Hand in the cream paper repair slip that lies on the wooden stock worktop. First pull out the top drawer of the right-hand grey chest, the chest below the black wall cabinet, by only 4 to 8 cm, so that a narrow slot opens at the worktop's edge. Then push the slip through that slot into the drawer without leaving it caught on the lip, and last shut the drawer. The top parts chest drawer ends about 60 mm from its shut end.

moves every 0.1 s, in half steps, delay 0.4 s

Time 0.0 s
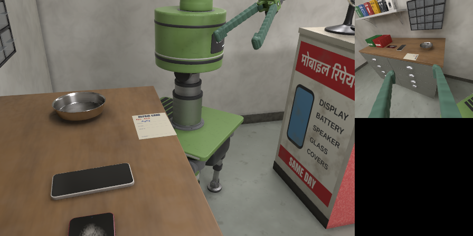C527 R547555497436552443435503576140e574422569

hold
R495512489502504498500
R487528470502508498500
R477546451504512496500
R473558439507516495500
R469562434507516493500
R469566434505516493500
R469566434505516493500
R469566434505514493500
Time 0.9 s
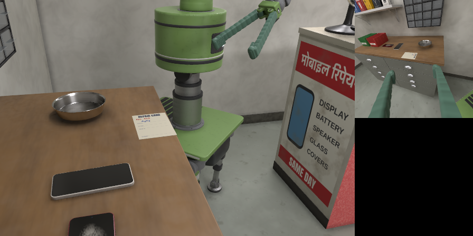C527 R544562489433555450441501581140e573427562

R467564434503512492500
R467564436503512492500
R467564436503512490500
R465566436501512490500
R463566435501512490500
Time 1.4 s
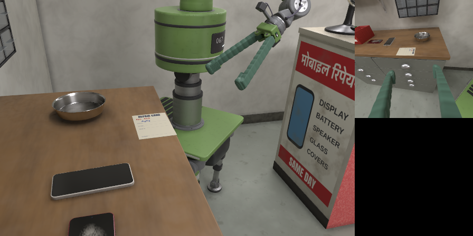C527 R535580471429561465455499589140e570444542

R465566436501512490500
R465564438501510490500
R463564439499510490500
R464556446499508492500
R469544456499504494500
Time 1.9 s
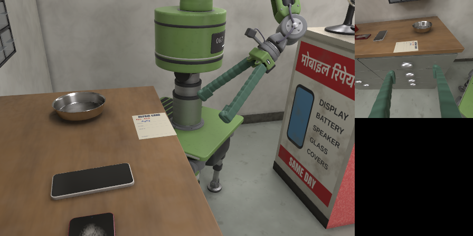C527 R525598453430568478468499595140e562463527

R481526472498502496500
R493510489
hold
hold
hold
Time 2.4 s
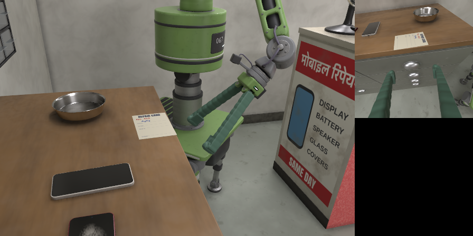C527 R517612440433573485477499597140e553484517

R498502500498500500494
R489514495
R479530492500500500485
R469542488
R465544486500500500485
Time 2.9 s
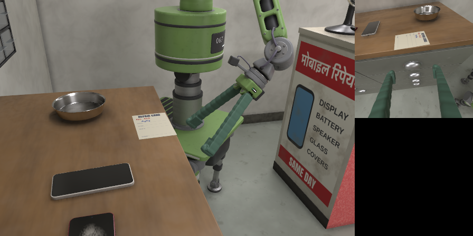C527 R516614438433573485477500597140e552485517

R469540488
R473532491498498500496
R477526493
R480522496498498500497
R484520496
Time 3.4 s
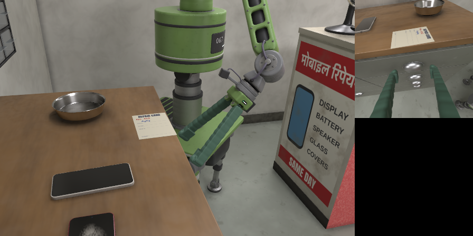C527 R509623436433573486478499598119e548494515

R488514497500500500500
R492506497
hold
hold
R496502500500500500490
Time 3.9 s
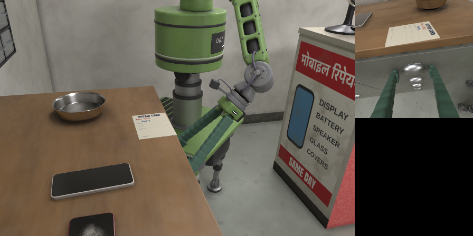C527 R503629434434573484477500597113e544500514

R496502500500500500490
R496502500500500500490
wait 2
R496502500500500500490
R494502499500500500490
R494502499500500498490
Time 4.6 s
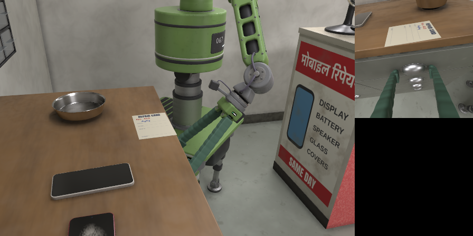C527 R503630434433573484477500597113e544501514

R494502499500500498490
R494502501500500500469
hold
R494502497
hold
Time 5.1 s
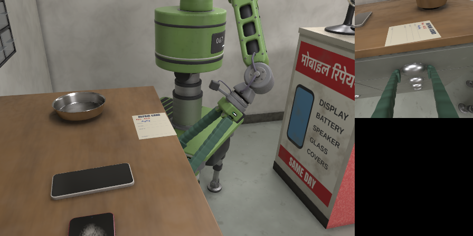C527 R503630434434573484477500597101e544501514

hold
R504502500
R516502502
R532502506
R545502509
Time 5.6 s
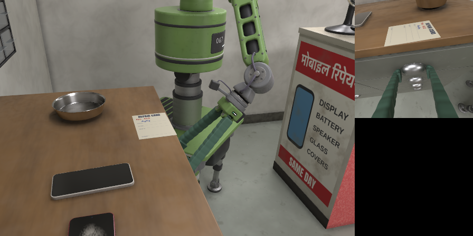C527 R503630434434573484477500597094e544501514

R553502510
R553502510
R551502510
R543502509
R536502506
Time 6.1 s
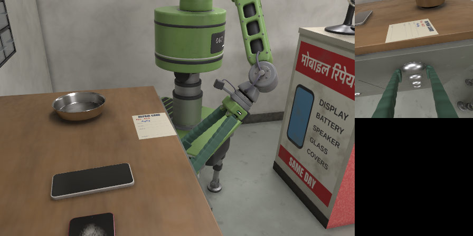C527 R508630436434573485478500597093e546501515

R530504505
hold
R510504501
hold
hold
